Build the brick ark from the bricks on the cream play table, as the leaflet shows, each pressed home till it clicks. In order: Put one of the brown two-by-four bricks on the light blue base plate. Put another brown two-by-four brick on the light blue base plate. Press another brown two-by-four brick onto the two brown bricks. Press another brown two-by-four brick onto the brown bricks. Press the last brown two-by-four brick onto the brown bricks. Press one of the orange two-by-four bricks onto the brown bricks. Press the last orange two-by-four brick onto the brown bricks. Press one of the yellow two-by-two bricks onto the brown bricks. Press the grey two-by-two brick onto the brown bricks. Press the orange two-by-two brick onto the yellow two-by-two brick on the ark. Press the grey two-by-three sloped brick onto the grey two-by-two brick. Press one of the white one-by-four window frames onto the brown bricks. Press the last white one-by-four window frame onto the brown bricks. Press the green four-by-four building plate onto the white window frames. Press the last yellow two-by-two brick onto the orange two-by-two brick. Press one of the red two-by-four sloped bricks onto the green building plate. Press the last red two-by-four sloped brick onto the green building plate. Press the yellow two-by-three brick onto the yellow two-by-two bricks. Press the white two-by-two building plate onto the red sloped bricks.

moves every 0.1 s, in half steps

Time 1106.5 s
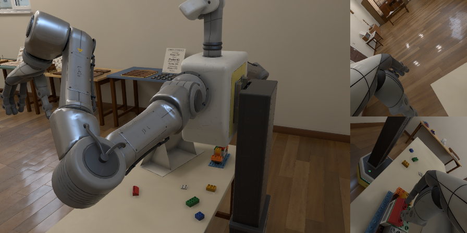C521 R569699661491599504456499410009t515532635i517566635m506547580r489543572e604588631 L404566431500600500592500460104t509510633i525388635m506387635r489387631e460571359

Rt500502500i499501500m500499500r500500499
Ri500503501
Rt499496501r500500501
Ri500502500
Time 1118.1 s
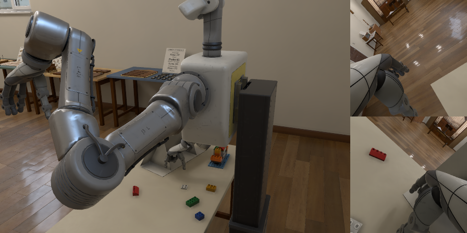C521 R494714611500600500404500528059t510499634i516602636m507547580r489543571e589616626 L404566431500600500592500460104t509510633i525388635m506387635r489387631e460571359

hold
hold
R502500499
B499500501
B491498506
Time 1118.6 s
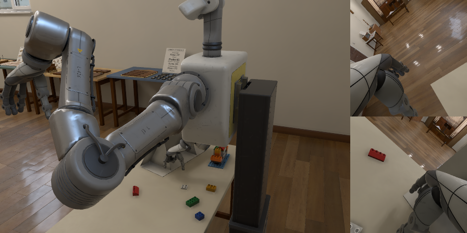C521 R493714611500600500404500528059t510499634i516602636m507547580r489543571e588617626 L404566431500600500592500460104t509510633i525388635m506387635r489387631e460571359

B478495515
B463491525
B452489532
B446487536
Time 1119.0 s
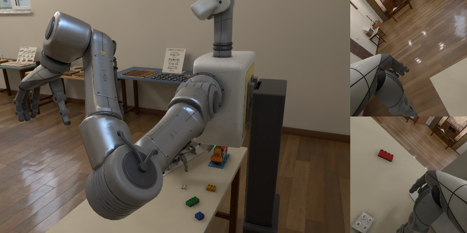C521 R499714605501600500402501522059t510499634i516602636m507547580r489543571e595617626 L422567419500600500594500466104t509510633i525388635m506387635r489387631e484572352

B447487536
B453488533
B464491525
B479495515
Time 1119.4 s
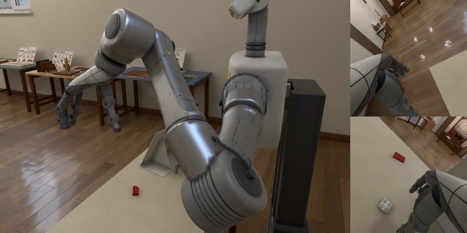C521 R510713597500600500401500512059t510499634i516602636m507547580r489543571e601617627 L453566405499600500597501475104t509510633i525388635m506387635r489387631e517571344

hold
hold
hold
hold
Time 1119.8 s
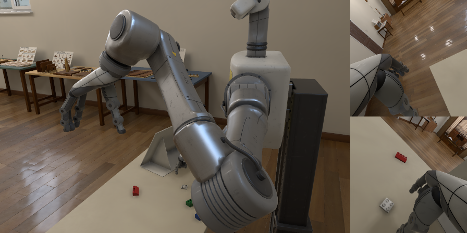C521 R510714597500600500401500511059t510499634i516602636m507547580r489543571e602617627 L453567404500600500597500476104t509510633i525388635m506387635r489387631e521571343

hold
hold
hold
hold
